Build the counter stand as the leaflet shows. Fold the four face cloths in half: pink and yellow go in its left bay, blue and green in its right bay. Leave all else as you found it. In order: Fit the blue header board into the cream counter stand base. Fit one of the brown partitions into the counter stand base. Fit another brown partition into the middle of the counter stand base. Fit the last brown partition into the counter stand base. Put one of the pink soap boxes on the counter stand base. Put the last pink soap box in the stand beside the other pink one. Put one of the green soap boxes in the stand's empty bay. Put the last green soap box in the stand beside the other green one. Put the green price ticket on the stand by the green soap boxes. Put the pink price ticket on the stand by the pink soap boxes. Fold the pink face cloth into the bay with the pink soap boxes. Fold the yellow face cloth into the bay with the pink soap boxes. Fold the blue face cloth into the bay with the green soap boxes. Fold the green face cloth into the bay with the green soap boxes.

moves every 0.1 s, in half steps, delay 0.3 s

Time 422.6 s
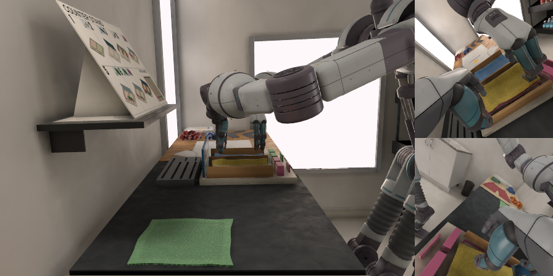C511 R552568585501600499493499400061t521517653i530599655m506599655e616509702 L512567575499600502492502400051t521478653i530406654m506406655e552509446

R496502415 L492502397e540492430
R496500415 L492500397e543490432
R496502415 L492506397e543490435
R496502415 L493502399e544488437
R494502415 L491502400e543488442
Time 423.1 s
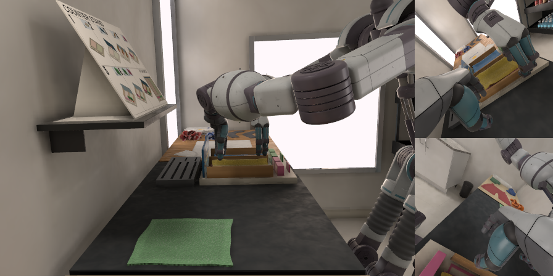C511 R550569563501600499493499400061t521517653i530599655m506599655e600517690 L510568549499600502492501400051t521478653i530406654m506406655e562508427

R496504415 L492504397e545490443
R496502415 L492502397e546488447
R496502415 L492502397500500498500e544486450
R495502417 L493504399e543486454
R495504417 L492504397e544486456
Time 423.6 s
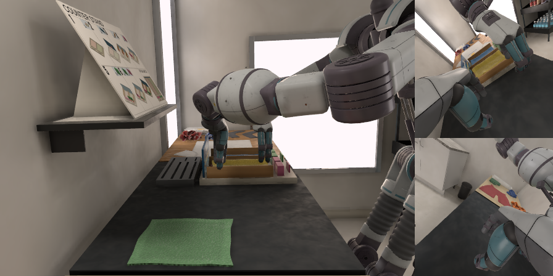C511 R549569541501600499493499400061t521517653i530599655m506599655e586524674 L508568524499600502493502400051t521478653i530406654m506406655e574505412

R491500418 L492500397e542484458
R491506420e458512429 L495504399e541486463
R488508423 L495506399e540488467
R484504424 L491502400e536486470
R484508426 L493506401e535488472
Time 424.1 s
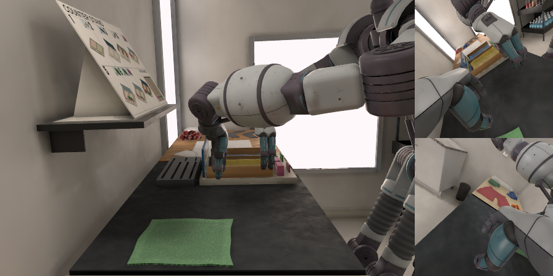C511 R548570521501600499493499400061t521517653i530599655m506599655e574529656 L507569498500600502492502400051t521478653i530406654m506406655e585501400

R483512428 L495510401e531490475
R479508429 L491504402e530488477
R479508429 L493504399e528488480
R481510430 L495508399e525490482
R479508431 L493506401e521490485
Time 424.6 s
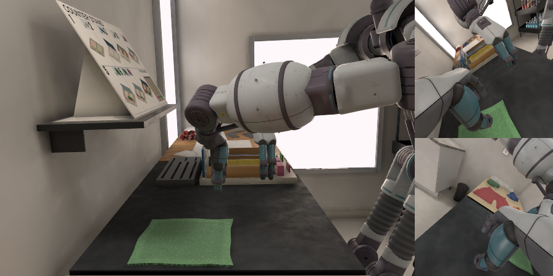C511 R543572500501600499493499400061t521517653i530599655m506599655e566530638 L504570470499600502493502400051t521478653i530406654m506406655e594498393

R477510431 L493506401e518492488
R473512432 L494506403e516494490
R468512437 L494506405e512492491
R465514440 L495506411
R460516447 L495508419498500498500
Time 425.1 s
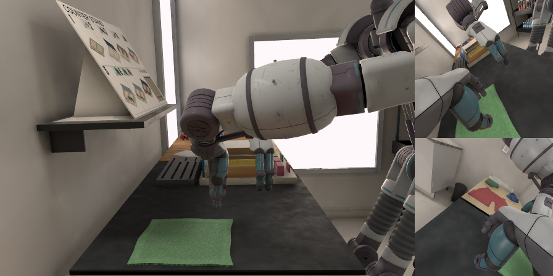C511 R537575484501600499493499400061t521517653i530599655m506599655e561531621 L503572448499600502493502400051t521478653i530406654m506406655e600496389

R455514452 L494504432
R450516460 L496506442
R447520464 L497506447
R444518469 L496506452
R445518471 L497504456
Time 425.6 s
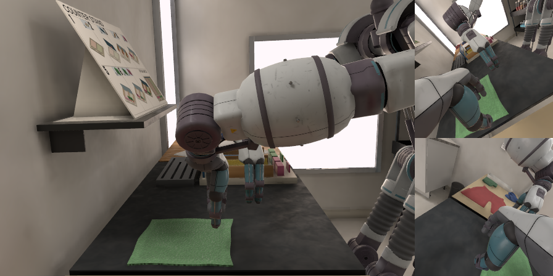C511 R527579471501600499493499400061t521517653i530599655m506599655e559531605 L502573428500600502493502400051t521478653i530406654m506406655e602496388

R445518471e490480455 L497504458
R445520473e481460459 L497504460
R447514474e478450462 L498504462
R457514479e482458465 L497504468
R468510486e490476473 L499504476
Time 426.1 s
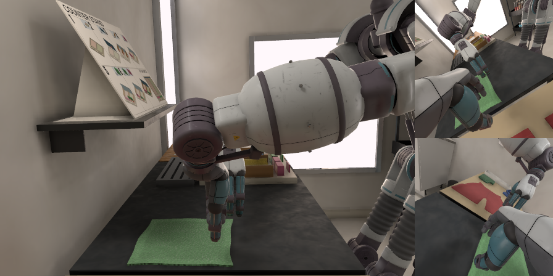C511 R512584463501600499493499400061t521517653i530599655m506599655e557526593 L501575415499600501493501400051t521478653i530406654m506406655e601496389

R480506492e497490484 L499502486
L501500494
L500498498500500500500
R500498500
L500500500
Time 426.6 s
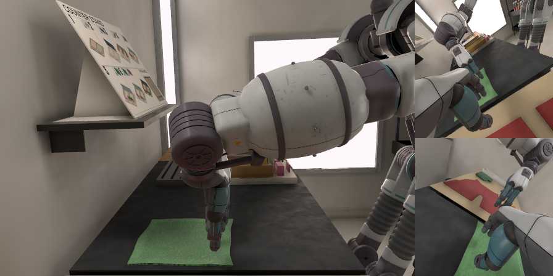C511 R506586460500600499493499400061t521517653i530599655m506599655e554521587 L500575411499600501493501400051t521478653i530406654m506406655e601497389

hold
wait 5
R498510500
R496520501
R494534501
R492540500
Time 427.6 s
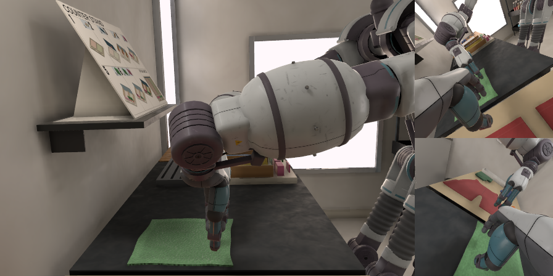C511 R506586460500600499493499400061t521517653i530599655m506599655e554521587 L500575411499600501493501400051t521478653i530406654m506406655e601496389

R492544500
R494540499
R496530501
R497522503
R500516502
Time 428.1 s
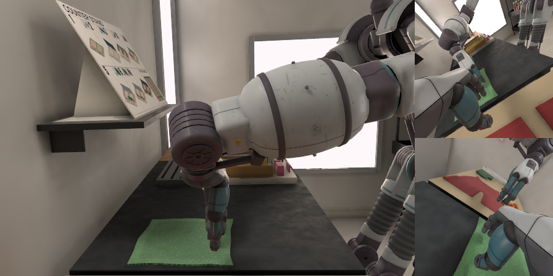C511 R504595460501600499493499400061t521517653i530599655m506599655e557525584 L500575411499600501493501400051t521478653i530406654m506406655e601496389

R500516500
R500512500
R500510500
R500506500
R500506500
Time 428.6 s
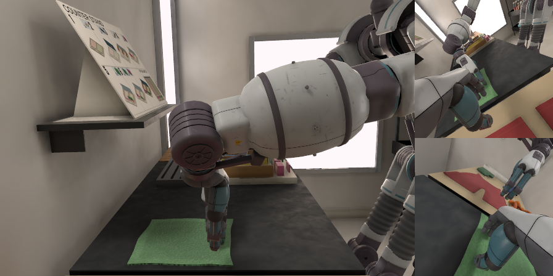C511 R503600460500600498493499400061t521517653i530599655m506599655e558528583 L500575411499600501493501400051t521478653i530406654m506406655e601496389

hold
hold
hold
Rt500503500i500498500m500498500
Rt500507500i500495500m500495500
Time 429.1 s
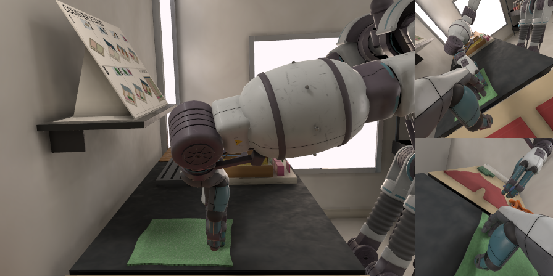C511 R503601460500600499493499400061t521517653i530599655m506599654e559528583 L500575411499600501493501400051t521478653i530406654m506406655e601496389

R500504500t500506500
Ri500495500m500495500
Rt501500500i500495500m500495500
Ri500495500m500495500
Ri500495500m500495500
Ri500494500m500494500
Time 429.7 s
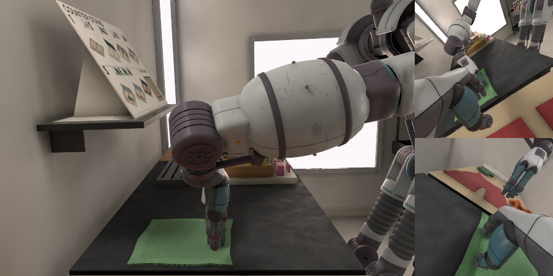C511 R503601460500600499493499400054t521519653i530593655m506593655e558528583 L500575411499600501493501400051t521478653i530406654m506406655e601496389

Ri500494500m500494500
Ri500494500m500494500
Ri500494500m500494499
Ri500493500m500493499
Rt500501500i500493499m500494499
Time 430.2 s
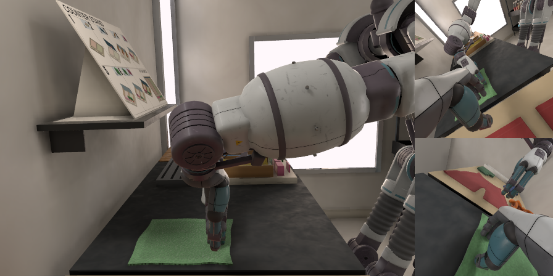C511 R503601460500600499493499400048t521518653i530586655m506588655e558528582 L500575411499600501493501400051t521478653i530406654m506406655e601496389

Ri500493499m500494500
Ri500493500m500495500
Ri500495500m500495500
Ri500494500m500494500
Ri500493499m500494499
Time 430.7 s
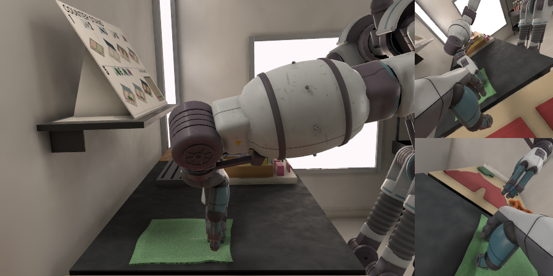C511 R503601460500600499493499400040t521518653i530577655m506580655e558528582 L500575411499600501493501400051t521478653i530406654m506406655e601496389

Ri500493499m500493499
Ri500494500m500493499
Ri500495500m500494500
Ri500494500m500494500
Ri500493499m500494499
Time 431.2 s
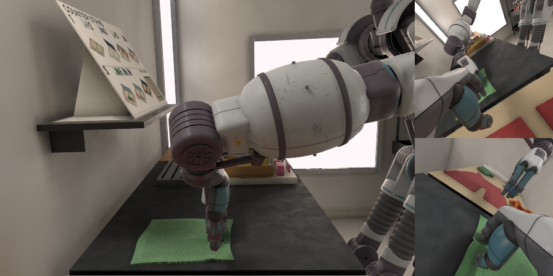C511 R503601460500600499493499400032t521518653i530569655m506573655e558528582 L500575411499600501493501400051t521478653i530406654m506406655e601496389

Rm500496499
R500504502t501514499i499495498m500496498
Rt501521498i499492497m500495498
Rt502525496i499490496m500493497
Rt502520496i500490496m500493497
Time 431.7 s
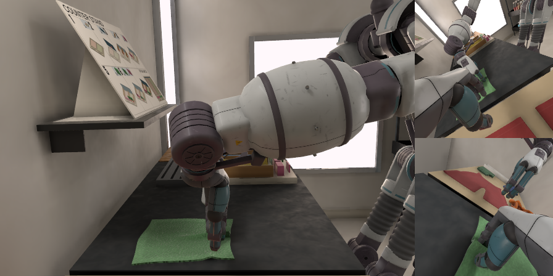C511 R504601460500600499493499400024t521520653i530561654m506568655e558528582 L500575411499600501493501400051t521478653i530406654m506406655e601496389

Rt501515497m500494499
Rt501515497m500495500
Rt501516497
Rt501517496m501496499
Rt501517496
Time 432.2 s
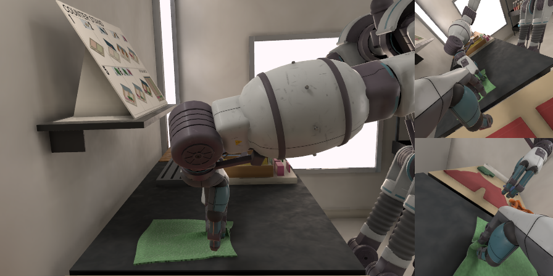C511 R503602460500600499493499400003t522534653i531556653m506559653e558528583 L500575411499600501493501400051t521478653i530406654m506406655e601496389

Rt501517496
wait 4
R502502498t501517495
R503498497 L498502502
R508496498e495494505 L499502504
R512494497 L499504506
R518492498 L501504512
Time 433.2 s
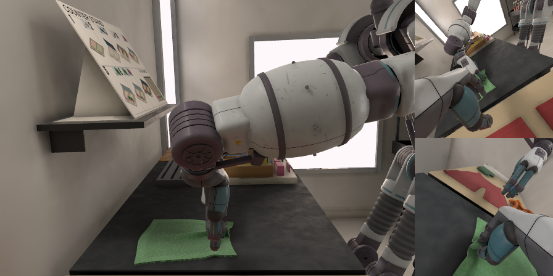C511 R504601460500600499493499400001t522535653i531557653m507557653e558528583 L500575411499600501493501400051t521478653i530406654m506406655e601497389

R526494498 L500506520
R535498499 L499506525
R538500498 L500506527
R540500497 L500506527e498496500
R538498498 L500506527
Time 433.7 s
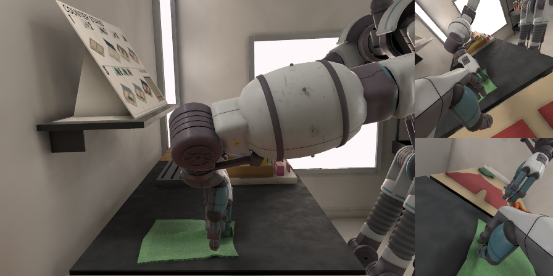C511 R508600460500600499493499400001t522536653i531557653m507557653e558528586 L500576414499600501493501400051t521478653i530406654m506406655e601497389

R538500498 L500506527
R540502497 L500508529
R540500496e499502513 L500506529
R538498496e498500511 L499506533
R536500498e500502510 L501506535
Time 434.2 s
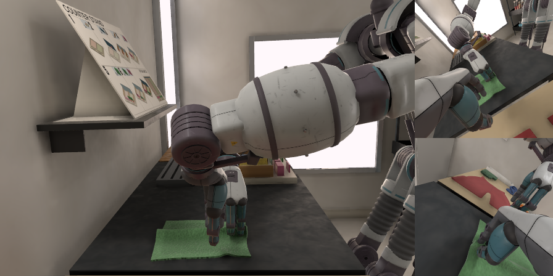C511 R518600459500600499493499400001t522536653i531557653m507557653e559530590 L500578421500600501493501400051t521478653i530406654m506406655e600497390

R535502499 L500508539
R533500499 L501508541
R532500497 L501508545
R530500498 L502508547
R532500495 L502508549
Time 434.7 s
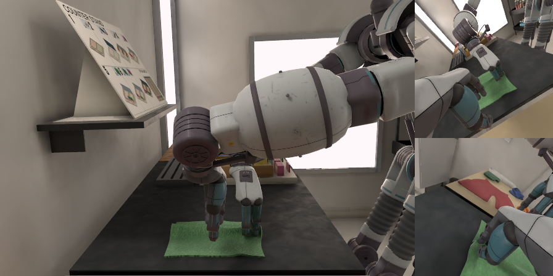C511 R527600459500600499493499400001t522536653i531557653m507557653e559530593 L500579430500600501493501400051t521478653i530406654m506406655e599498390

R530500498 L502508547
R530502498 L502506547e493500504
R528502498 L502508547
R528500498 L502508547
R528500498e501500506 L502508549
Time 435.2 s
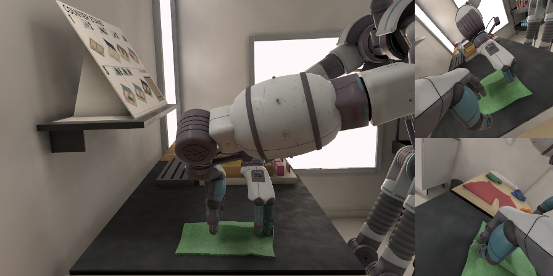C511 R535599458500600499493499400001t522536653i531557653m507557653e560532595 L500581442500600501493501400051t521478653i530406654m506406655e598500392

R528500498 L502506547
R526500498 L501506543
R522500499 L502508536
R516500499 L502506526
R510500498 L499502516
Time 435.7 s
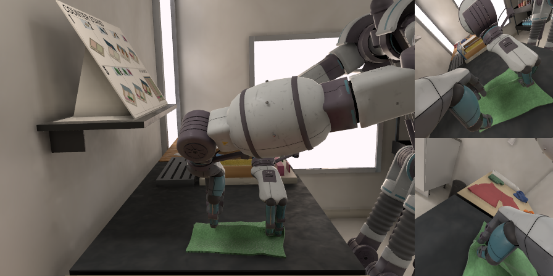C511 R542599457500600499493499400001t522536653i531557653m507557653e560533596 L501583454500600501493501400051t521478653i530406654m506406655e596502393

L500500508
R502500500
hold
hold
hold
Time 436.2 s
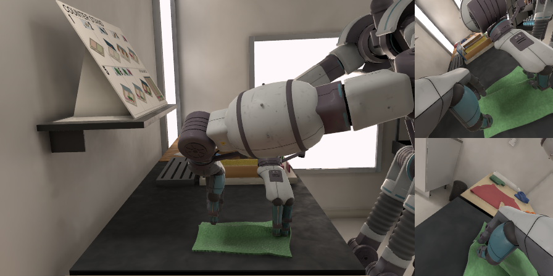C511 R545600457500600499493499400001t522536653i531557653m507557653e561534596 L501584459500600501493501400051t521478653i530406654m506406655e595502394

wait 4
L499506496t501495500i500503500m500504500
L496512493t501492500i500506500m500507500
L496518491t500489500i500509500m500510500
L494520489t500489500i500510500m500510500
L493524485t500490500i500510500m500511499
L493524485t500492500i500510500m500506499
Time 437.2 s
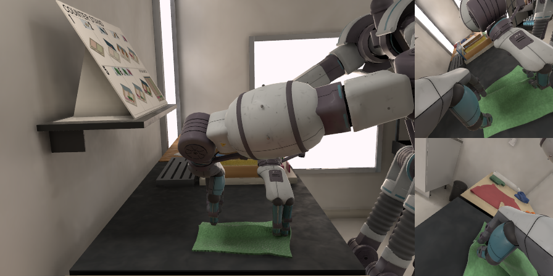C511 R545600457500600499493499400001t522536653i531557653m507557653e561534596 L501585458500600501493501400040t522472653i530411654m506412655e595503395

L493524485t500497500i500504500m500505500
L493524485t500501500i500499500m499500500e493502506
L493524487t500496499i500502500m500502500
L494522491t500499500i500501500
L499522496t500498500m500501500
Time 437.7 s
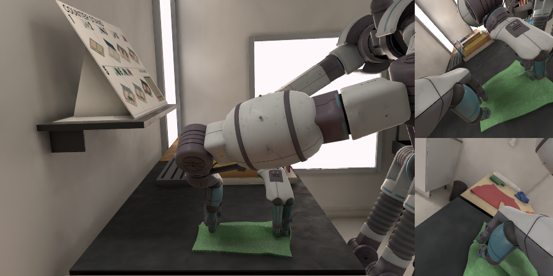C511 R545600457500600499493499400001t522536653i531557653m507557653e561534596 L499591454500600502493502400016t522460653i530424654m506424654e593506396

L500518498t500493498i500504498m500503499
L500516498t500499500i500501500m499500500
L500516500t500496499i500503500m500501500
L500514500t501494498i500504499m500502499
L500512500t500503501i500499501m500500501
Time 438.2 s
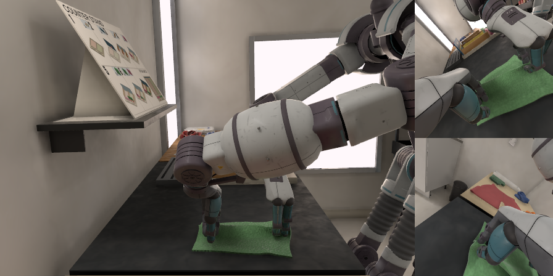C511 R545600457500600499493499400001t522536653i531557653m507557653e561534596 L498597453500600502493502400009t522455652i530426653m506426654e592508398

L500510500m500499501
L500508500i500497501
L500506500
L500506500
hold
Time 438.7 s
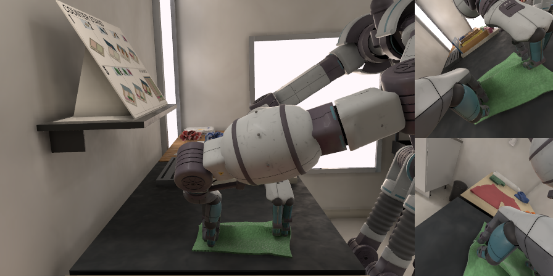C511 R545600457500600499493499400001t522536653i531557653m507557653e561534596 L498600452500600501493501400011t522457653i530426655m506426655e592509398

hold
L500502500
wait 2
L501502496m500499500
L500502490
L501502484
L499502478i500501500
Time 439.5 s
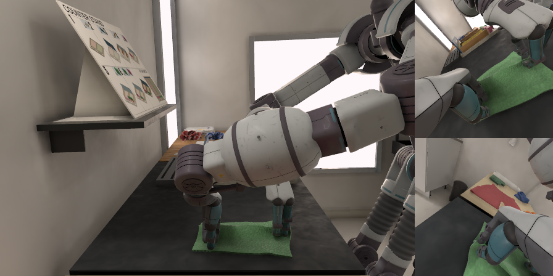C511 R545600457500600499493499400001t522536653i531557653m507557653e561534596 L498601452500600501493501400012t521458653i530425655m506426655e592509399

L501502475t500502500
L500502473m500501499
L500502473i500502499
L498502474m500501499
L499502476i500502499m500501500
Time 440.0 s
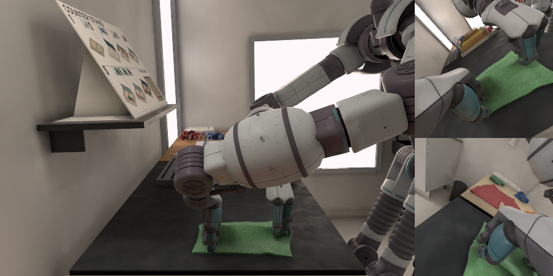C511 R545600457500600498493499400001t522536653i531557653m507557653e561534596 L498601448500600502493502400013t522458653i530424655m506424655e593509398

L499502476t500499500i500502500
L501502475t500495499i500504499
L501502475t500494499i500505499e499492496
L499502476m500502499
L499500476t499500500i500502500
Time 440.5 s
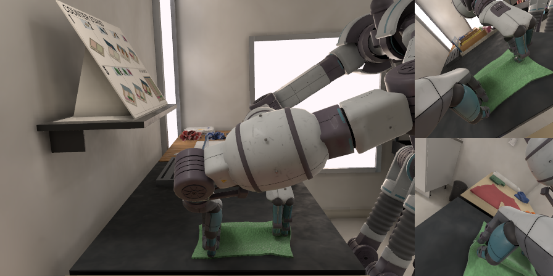C511 R545599457500600498493498400001t522536653i531557653m507557653e561534596 L498601442500600502493502400009t522456652i530426654m506425654e593509397

L499502478t500502501m500502500
L500502480t500503501i499500500
L499502488t500503501
L498500492
L499502496i501501500
